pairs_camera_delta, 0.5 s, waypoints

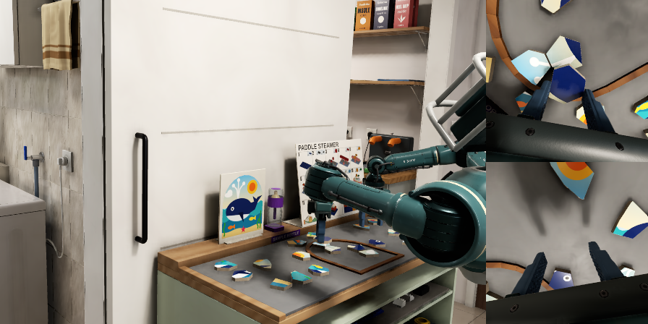R 457 216 1726, -4 99 15, 95 -1 32, 64. L 246 236 1546, -4 99 15, -7 15 -99, 48. Base. Camera 520, 4 -99 -15

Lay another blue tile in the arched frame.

R: position x=+8 y=-1 z=+9 rotation rx=+0.4 ry=+0.8 rz=-0.1 | L: position x=+74 y=+9 z=+8 rotation rx=-1.3 ry=+37.5 rz=+5.8 grip=-5 | base forward=+0 left=+0 turn_left=+0.0
